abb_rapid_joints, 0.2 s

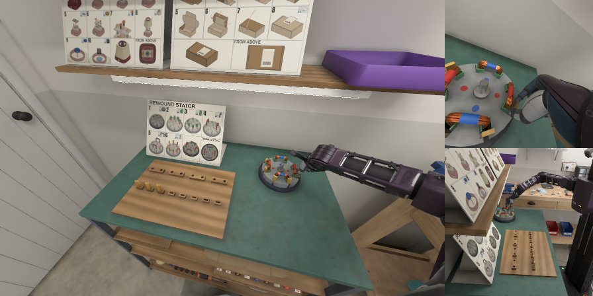R joints 88 73 -104 101 51 -60 90, 514 -392 938, 9 16 -98, 71 -70 -5, 5, tips 13 26 104, 13 52 105, 5 37 56, -8 34 50, -18 34 45. Torso joints 687. Base. Head -7 39. Camera 135 -14 1419, 77 -10 -63, -13 -99 0
MoveAbsJ [88.3,73.3,-104.1,100.6,51.3,-59.5,90.1], vmax, fine, tool0;
g_MoveTo 5.3;
Set_thumb [13.0,26.3,104.3];
Set_index [13.0,51.7,105.1];
Set_middle [5.3,36.6,56.1];
Set_ring [-8.0,34.3,49.9];
Set_little [-18.1,34.3,44.8];
Set_torso [686.7];
Set_base [0.0,0.0,0.0];
Set_head [-7.3,39.3];

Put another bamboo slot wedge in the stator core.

MoveAbsJ [87.0,73.3,-104.4,101.1,49.0,-58.6,92.2], vmax, fine, tool0;
g_MoveTo 0.0;
Set_thumb [13.6,31.8,103.0];
Set_index [13.7,46.5,103.6];
Set_middle [5.2,36.6,56.7];
Set_ring [-8.0,34.4,49.9];
Set_little [-18.0,34.3,44.7];
Set_base [0.0,-0.1,0.0];
Set_head [-7.1,39.5];
